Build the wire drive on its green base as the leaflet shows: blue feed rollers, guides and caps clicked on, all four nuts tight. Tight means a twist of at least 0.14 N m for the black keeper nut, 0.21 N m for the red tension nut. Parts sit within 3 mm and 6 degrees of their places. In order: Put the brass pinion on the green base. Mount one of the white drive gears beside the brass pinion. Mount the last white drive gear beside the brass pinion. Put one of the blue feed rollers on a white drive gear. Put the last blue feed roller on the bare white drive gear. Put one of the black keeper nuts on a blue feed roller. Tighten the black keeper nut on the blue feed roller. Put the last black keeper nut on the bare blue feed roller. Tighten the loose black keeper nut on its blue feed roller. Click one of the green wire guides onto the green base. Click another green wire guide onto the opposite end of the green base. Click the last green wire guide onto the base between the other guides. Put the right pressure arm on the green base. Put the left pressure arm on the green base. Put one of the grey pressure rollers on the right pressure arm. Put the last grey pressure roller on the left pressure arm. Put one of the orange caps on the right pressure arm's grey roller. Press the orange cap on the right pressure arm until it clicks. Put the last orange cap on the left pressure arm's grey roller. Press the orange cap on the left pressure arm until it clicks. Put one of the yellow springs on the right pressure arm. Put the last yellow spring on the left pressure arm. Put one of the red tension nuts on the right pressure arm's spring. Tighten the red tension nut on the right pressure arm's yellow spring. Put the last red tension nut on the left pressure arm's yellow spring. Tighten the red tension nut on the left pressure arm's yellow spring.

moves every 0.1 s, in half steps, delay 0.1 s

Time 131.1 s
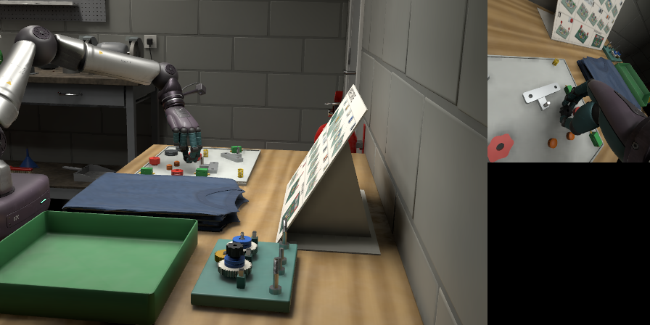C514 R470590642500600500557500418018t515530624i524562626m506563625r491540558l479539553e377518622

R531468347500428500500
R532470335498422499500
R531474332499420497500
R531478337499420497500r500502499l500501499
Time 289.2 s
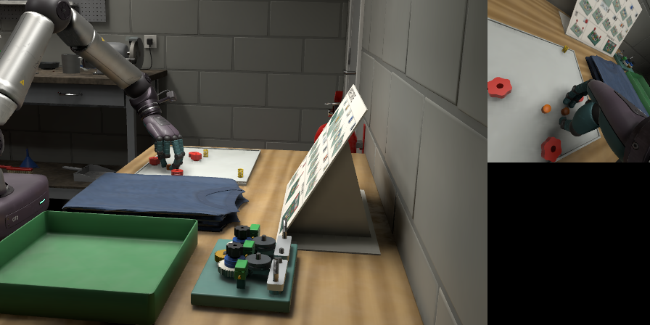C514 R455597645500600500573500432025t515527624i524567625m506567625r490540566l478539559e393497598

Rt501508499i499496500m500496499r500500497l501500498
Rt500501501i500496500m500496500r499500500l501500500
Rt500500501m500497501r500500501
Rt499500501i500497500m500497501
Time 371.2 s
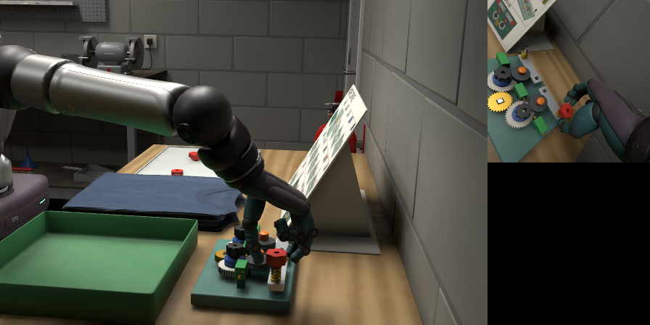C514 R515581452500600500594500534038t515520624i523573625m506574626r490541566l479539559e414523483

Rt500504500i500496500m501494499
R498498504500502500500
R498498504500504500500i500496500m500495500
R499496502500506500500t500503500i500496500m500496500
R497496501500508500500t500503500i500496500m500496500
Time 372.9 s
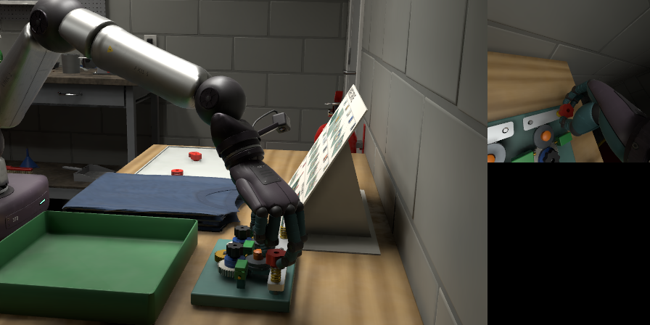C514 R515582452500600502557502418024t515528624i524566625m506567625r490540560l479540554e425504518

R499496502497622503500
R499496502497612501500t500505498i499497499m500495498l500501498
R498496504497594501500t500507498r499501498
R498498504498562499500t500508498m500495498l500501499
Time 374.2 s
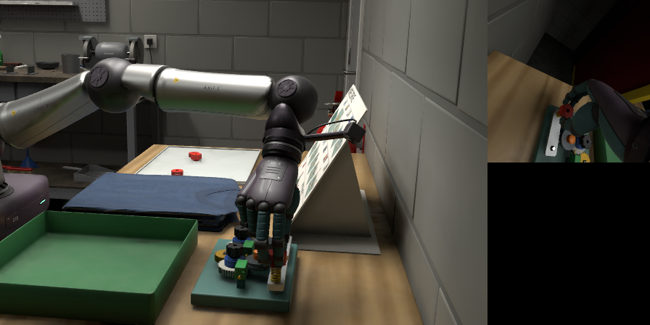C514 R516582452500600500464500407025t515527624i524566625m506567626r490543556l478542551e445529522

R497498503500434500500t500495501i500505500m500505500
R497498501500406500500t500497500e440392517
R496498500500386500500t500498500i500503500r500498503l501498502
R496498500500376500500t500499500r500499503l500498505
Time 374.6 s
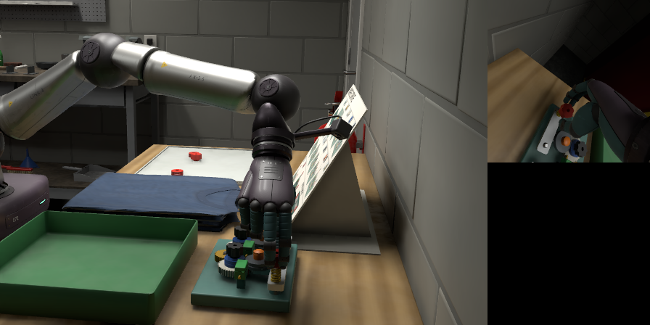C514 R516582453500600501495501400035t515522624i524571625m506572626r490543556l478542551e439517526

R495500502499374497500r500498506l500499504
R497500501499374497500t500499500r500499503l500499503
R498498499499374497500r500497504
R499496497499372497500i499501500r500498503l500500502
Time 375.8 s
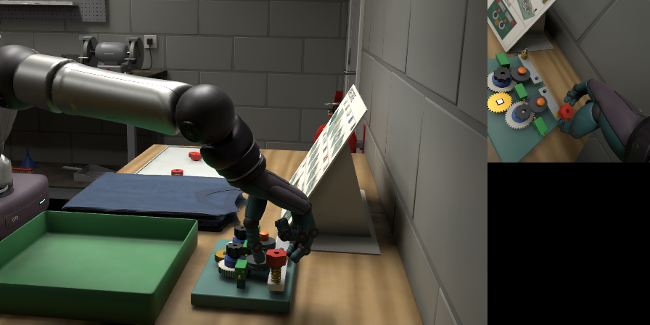C514 R516581452500600500593501536037t515521624i523573625m506573626r490540566l479539559e415524484

hold
hold
Rt500504500i500496500m500494499
R497498501500502500500
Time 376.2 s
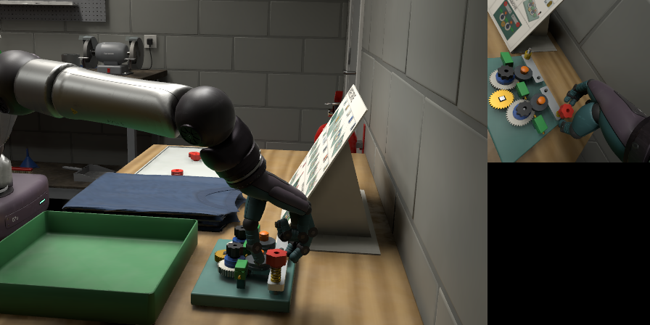C514 R515581452500600500593500538037t515521624i523573625m506573626r490540566l479539560e415525483

Ri500496500
R497498501500504500500t500503500i500496500m500495500
R497498501500508500500i500496500m500501500
R497498501500514500500t500503500i500496500m500501500
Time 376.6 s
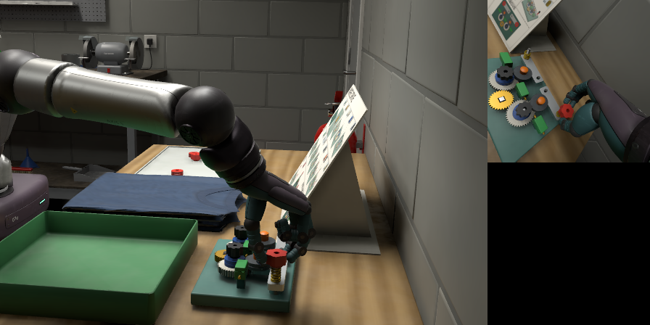C514 R515581452500600501593500537027t515525624i523568625m506567625r490540566l479539560e415525483

R497498501498530499500t500503500i501500500
R497498501498548499500t501500500i500499500m500499500
R498498504500578500500t501503499i500497499m500497499r500500499l500500499
R498500504499602502500t502507499i499494499m500495499r500500497l501500497
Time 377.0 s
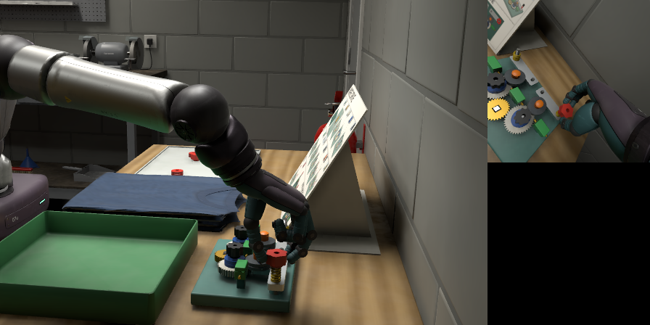C514 R515582452500600500598500518027t514526624i524568626m506568625r490540566l479539560e412519485

R498500504499618502500t501506499i499496499m500496499
R497498501498624499500t501507499r500500497
R497498501498626499500t501508498i499497499m499495498r500500497l501500498
R497498501498626499500t502509498i499496499l501500498e585488639
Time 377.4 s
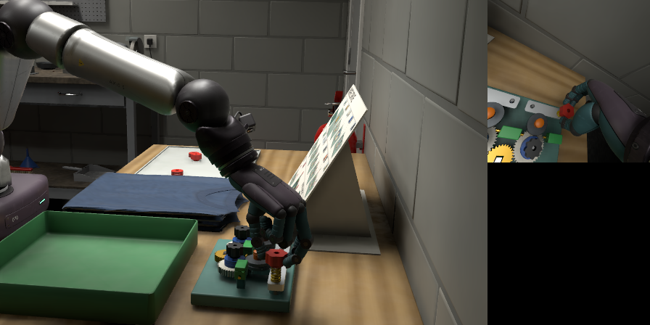C514 R515582453499600501588502453024t515527624i524566625m507567625r490540563l479539557e415505500

R497496501497626501500t501510498i499495499m500494498r500500497l500500498
R497496501496626500500t501509498r500500497l500500498
R499496502495626502500i499494499l500500498
R500496500497626503500r500501497l500501498
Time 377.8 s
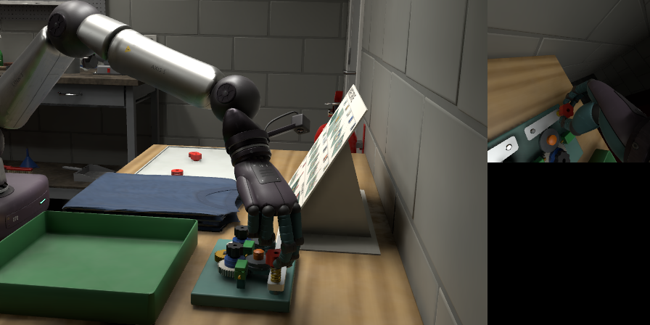C514 R516582453500600502534502406024t516528624i523566625m507567625r490540560l479539554e429505521

R500496500497614501500
R499496502497596501500
R497498503498562499500t500511497r499501499l500501499
R497498503500532500500
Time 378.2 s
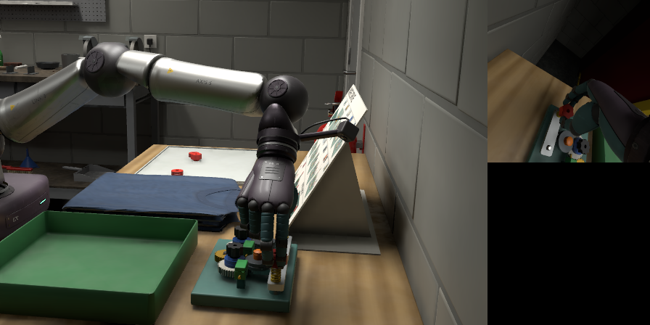C514 R516582452500600500471500404024t515527624i523565625m507567625r491541557l479540552e442523524

hold
Rt501510497r500501499l500501499
hold
hold
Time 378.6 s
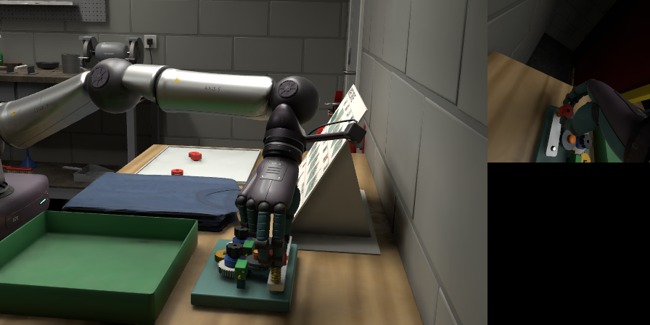C514 R516582452500600500463500407024t515528624i523566625m507567625r490542556l478542551e445530522

R497496503500496500500t500505499i500498499m500497499
R497496503500490500500t499500500i500499500m500500501l500499501
R497496503500474500500t500498500i500502500m500502500r500499501
R497498501502452501500t500496500i500504500m500504500
R497498501502424501500t500494500i500507500m500506499r500499502l500500502
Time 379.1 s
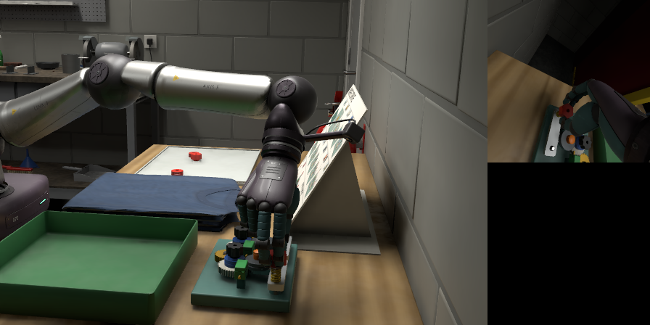C514 R516582452500600499468499405026t515526624i524567626m507568626r490542556l478541551e444527523

R497498501500402500500t500494500m500504500r500498503l501498503
R497500503501390498500t500497500r500499505l501499505
R497500503501384498500
R497500503501382498500r500499503l500500503
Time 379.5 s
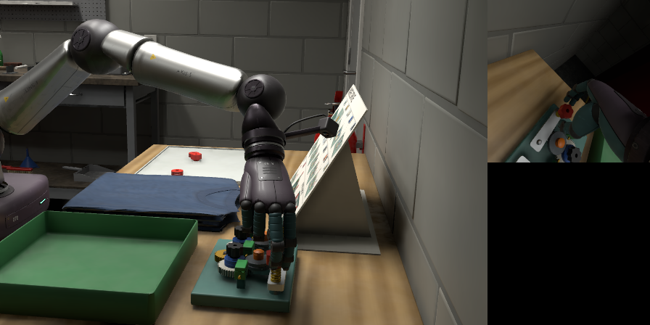C514 R516582452499600501516501401038t515520624i524574626m507573625r490540560l478539555e435511526

R497498501499384497500r500500502e409458398
R497496501499394497500i500499500r500500502l500500502
R498494499500410496500r500500502
R500492500500440496500r500500502
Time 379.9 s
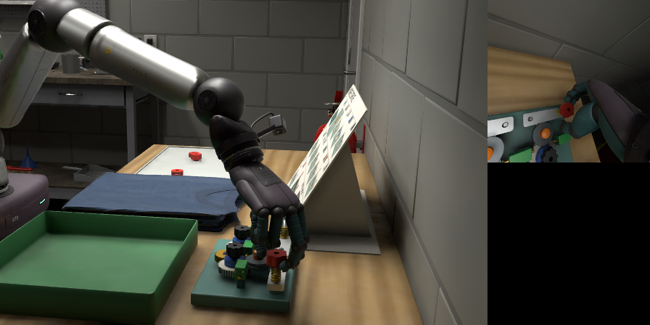C514 R515582453498600500573502432038t515521624i524574626m507573625r490540563l478539558e421503512

hold
Rr500501501l501499501
Rr500501501
hold
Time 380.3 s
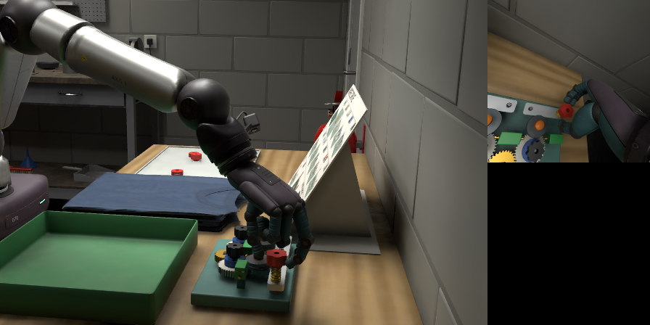C514 R515582452500600500588500453038t515521624i524573626m507573625r490540565l478539559e415503503

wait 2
Rt500504501i500494500m499495500
hold
R497498501500502500500t500504500i500494500m500495500
R497498501500504500500t500505500i500494500m500495500
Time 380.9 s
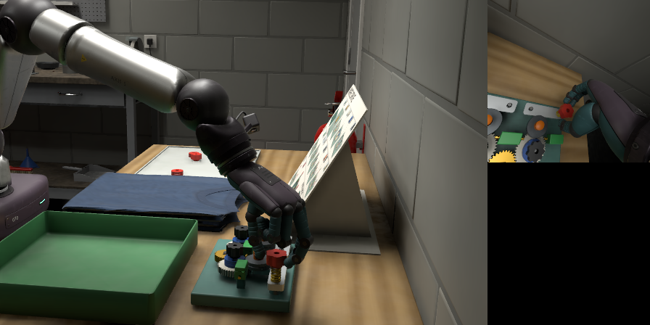C514 R515582452500600500589500454031t515523625i524569626m506570625r490540566l479539560e415503503

R497498501500508500500t500505500i500498500m500495500
R497498501500512500500m500499500
R498498504500526500500t500503499i499495499m500498499
R497500501500544500500t501508498i499492498m500496498r500500498l500501498
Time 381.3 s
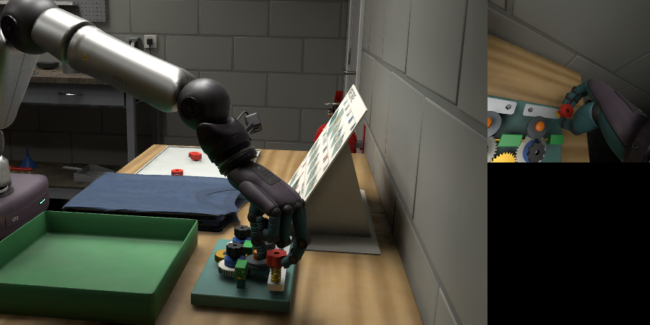C514 R515582452500600500587500450026t515526625i524567626m506567626r490540566l479539560e416503504

R499500502500572500500t502512496i499490497m500493497r500500497l500500497
R497500501499594502500m500492497l501500497
R499498502497608501500t502512497r500500497l501500497
R499496502497614501500m499493498r500500497
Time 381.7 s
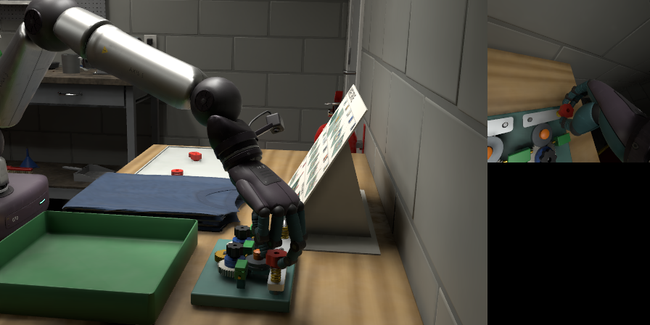C514 R515582452500600501564501423024t514527624i525565626m507567625r490540563l479539557e424503516

R499496502497616501500i498492498l500500498
R499496502497614501500t502512497r500500497l500500498
R499496502497604501500t502510497i498493498m500495498l500500498
R499498502497588501500t502509498i499494499m500496499r500501497l500501498
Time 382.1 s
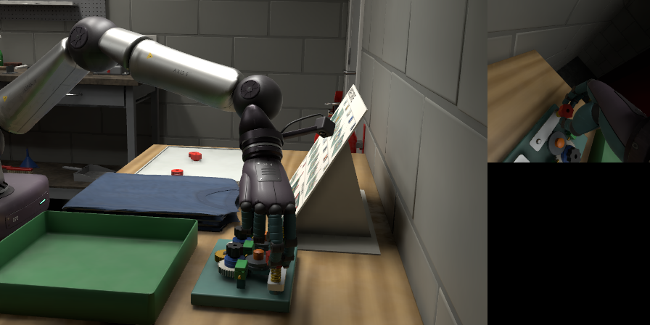C514 R516582452500600501503501400024t515527624i524565626m506566625r490540560l479539555e438514527

R497498503500558500500t502510498l500501498
Rt502511497i499493498m500495498
Rt503512497m500493498r499501498l500501499
Rt502508498i499494498m500495498l500501499
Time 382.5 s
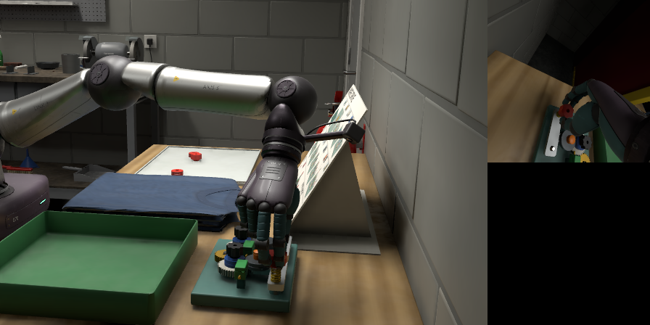C514 R516582452500600500464500407024t515527624i524565626m506567626r491541558l479540552e445529522

Rt501509498i499493498m500494498
Rt501510498i498492498r500502499l500501499
R497498501500498500500t500505499i499496499m500497499r500501500
R497498501500494500500t500501500i499500500m499500500r500499500l500500501
R497498501500482500500t500498500i500502500m500502500r500499501l500499501
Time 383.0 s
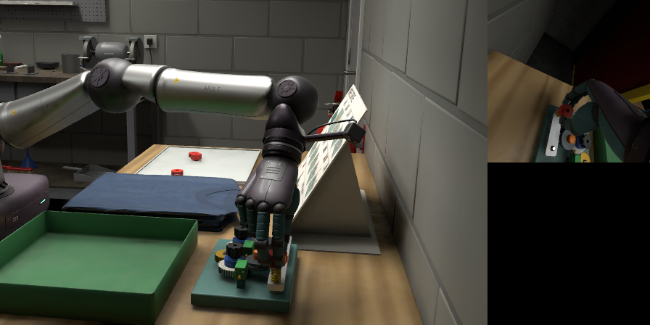C514 R516582452500600500463500407024t516527624i524566626m507567626r490543556l478542551e445530522

R497498501500462500500t500496500i500504500m500504500
R497498501500438500500t500493500i500508500m500507500r500499502l501499502
R497498503500412500500m500505500r500498503l501498503
R497498503500392500500t500497500i500504500r500499506l501498503
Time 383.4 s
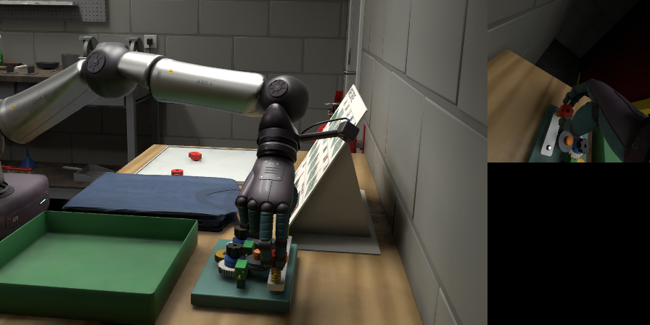C514 R516582452500600500481500402032t516523624i524570626m506571626r490541557l478541552e442522526

R495498502500382500500i500500499r500500504l500499505
R496498500501380498500r500500503e409424433
R497498501501380498500r500500502
R498498499499378497500r500500502l501500502
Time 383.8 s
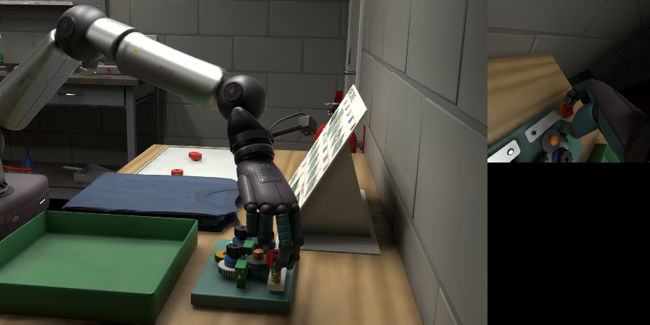C514 R515582453499600501543501410039t516520624i524573625m506574626r490540563l478539557e430506523

R498496499499378497500r500500502
R499494497500378496500r500500502
R499492497502380496500
R498492495502386495500
